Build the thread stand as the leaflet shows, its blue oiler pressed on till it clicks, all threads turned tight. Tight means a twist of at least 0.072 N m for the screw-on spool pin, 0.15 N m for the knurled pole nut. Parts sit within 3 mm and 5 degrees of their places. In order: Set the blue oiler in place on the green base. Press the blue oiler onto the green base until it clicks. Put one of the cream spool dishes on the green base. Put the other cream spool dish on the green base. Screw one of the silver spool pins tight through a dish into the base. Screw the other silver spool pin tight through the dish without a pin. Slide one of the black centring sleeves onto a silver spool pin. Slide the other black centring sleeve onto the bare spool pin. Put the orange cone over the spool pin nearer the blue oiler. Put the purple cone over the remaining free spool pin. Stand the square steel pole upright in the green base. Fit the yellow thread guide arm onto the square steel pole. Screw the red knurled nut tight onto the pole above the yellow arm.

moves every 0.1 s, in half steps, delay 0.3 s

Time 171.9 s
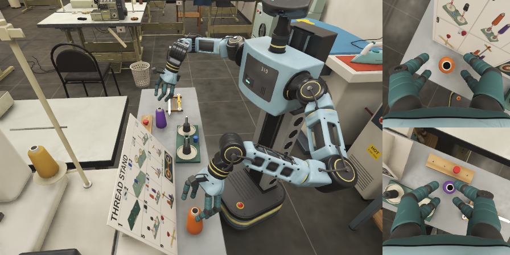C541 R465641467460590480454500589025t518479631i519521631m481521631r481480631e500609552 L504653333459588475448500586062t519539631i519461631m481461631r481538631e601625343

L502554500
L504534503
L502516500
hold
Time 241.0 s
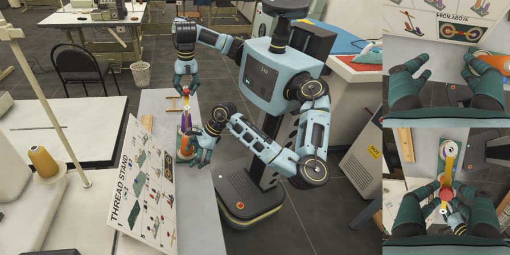C541 R496613436500600500592500539020t519482632i519518631m481518631r481481632e493578510 L503656385456589491479499598061t519539631i519461631m481461631r481539631e587630348

R502500502500386502500t500506500i500494500m500494500e497512493
R502498500500432500500t500506500i500494500m500494500r500507500
Rt500506500i500494500m500494500r500507500
Rt500502499i500498499m500498499r500503499
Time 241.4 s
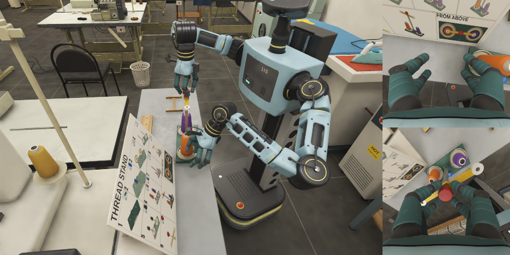C541 R496613436500600500524500597010t519487632i519513631m481513631r481487632e492581509 L503656385456589491479499598061t519539631i519461631m481461631r481539631e587630348

R502500502t500504497i500493496m500492496r500508496
Rt500508496i500487493m500486493r500514493
Rt500511495i500483492m500483492r500517491
R502498502500504500500r500516492
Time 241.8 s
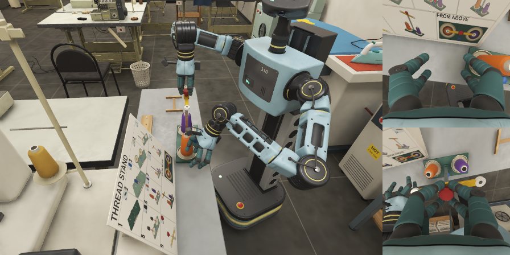C541 R496613435500600500512500599005t519490631i519511631m481511632r481489632e492581509 L503656385456589491479499598061t519539631i519461631m481461631r481539631e587630348

R502498502500542500500
R502496502500588500500
R502496502500622500500e505482505
R502498502500636500500
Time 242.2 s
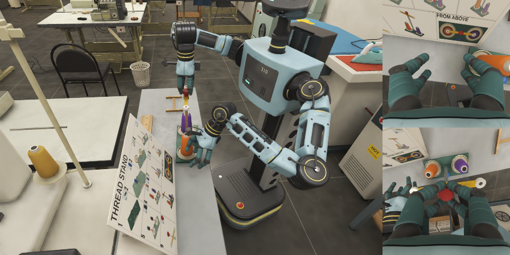C541 R496614435500600500515500599000t520493630i519508630m481508630r481492631e492581509 L503656385456589491479499598061t519539631i519461631m481461631r481539631e587630348

R502498502500638500500
R502496502502640500500e508480503
R502498502502640500500
R502498502500640500500e510476503
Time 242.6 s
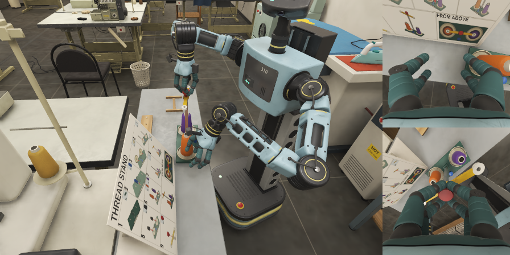C541 R496614435500600499576500565000t520494630i519508630m481508630r481492631e493579510 L503656385456589491479499598061t519539631i519461631m481461631r481539631e587630347

R502498502500640500500
R502498502500640500500
R502496502500640500500e510476501
R502498502500640500500
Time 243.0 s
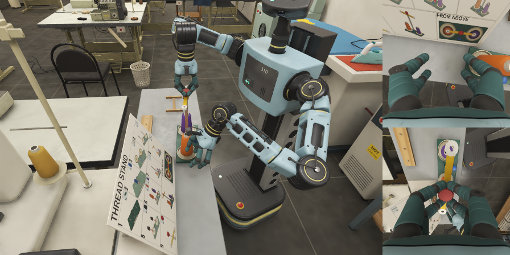C541 R496614435500600500599500486000t520494630i519508630m481508630r481492630e494575511 L503656385456589491479499598061t519539631i519461631m481461631r481539631e587630347

R502498502500640500500e512472502
R504498503500640500500
R502498502500638500500
R502498502500638498500e514476500
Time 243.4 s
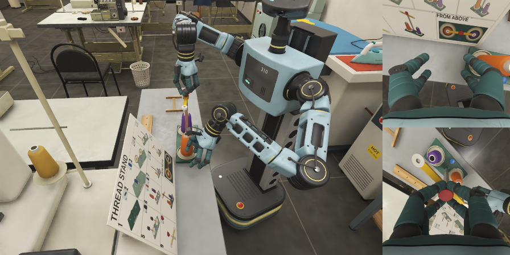C541 R496614435499600500546501411000t520494630i519508630m481508630r481492630e496571511 L503656385456589491479499598061t519539631i519461631m481461631r481539631e587630348

R502498502500640500500
R502496502500640500500
R502498502500640500500e518472501
R502498502500640500500
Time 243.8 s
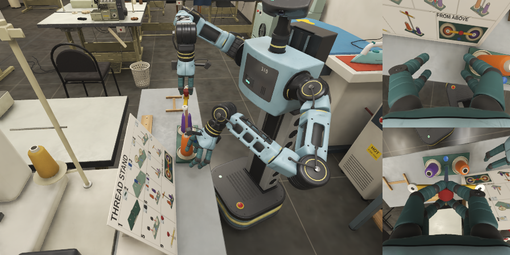C541 R496614436500600501474501403000t520494630i519508630m481508630r481492630e498566511 L503656385456589491479499598061t519539631i519461631m481461631r481539631e587630348

R502498502500640500500
R502498502500640500500e520472499
R502498502500640500500
R502498502500640500500e527468498
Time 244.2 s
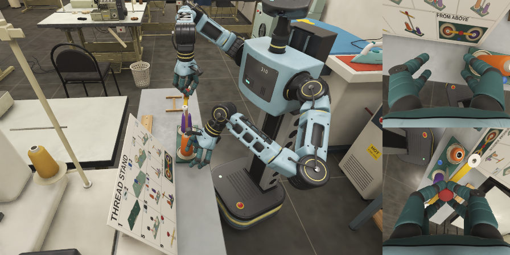C541 R496614435501600501406501466000t520494630i519508630m481508630r481492630e501562512 L503656385456589491479499598061t519539631i519461631m481461631r481539631e587630348

R502498502500638500500
R502498502500634500500
R502498502500596502500e521476495
R502498502500552502500
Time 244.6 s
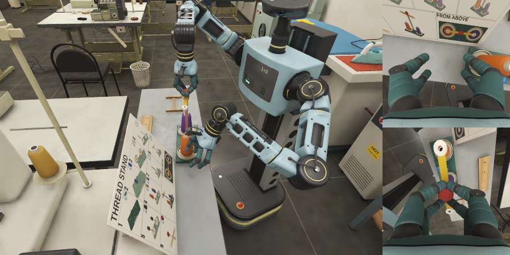C541 R496614435501600500408501539000t520494630i519508630m481508630r481492630e506556512 L503656385456589491479499598061t519539631i519461631m481461631r481539631e587630348

hold
hold
hold
hold
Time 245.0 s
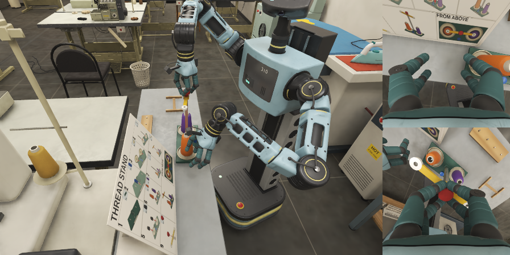C541 R496614435500600500440500580000t520494630i519508630m481508630r481492630e508553511 L503656385456589491479499598061t519539631i519461631m481461631r481539631e587630348

Rt499504498i500491496m500491495r500510495
Rt499496500i500501499m500501499r500500499
Rt499490501i500509501m500509501r500492500
Rt499489501i500511501m500510501r500491500
Rt499489501i500511501m500510501r500490500
R502498502i500506501m500505501r500493501
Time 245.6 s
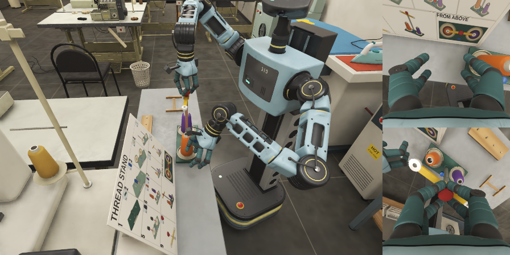C541 R496614435500600500440500580003t519490630i519509630m481510630r481490630e508553511 L503656385456589491479499598061t519539631i519461631m481461631r481539631e587630348

Rt500499500i500502500r500498500
R502498502500494500500i500499500m500499500
R502498502500458500500t500502500i500499500m500499500r500501500
R502500502500412500500
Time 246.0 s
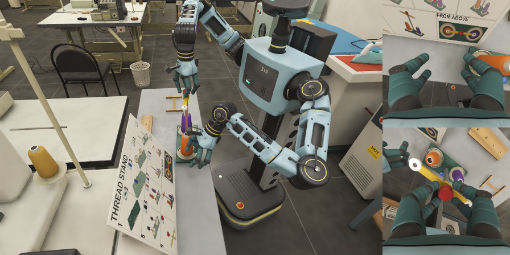C541 R496614436500600500440500580023t519480631i519519631m481519631r481481631e508553511 L503656385456589491479499598061t519539631i519461631m481461631r481539631e587630348

R502500502500378500500e474530500
R502500502500364500500
R502500502500362500500e476530499
R502500502500362500500
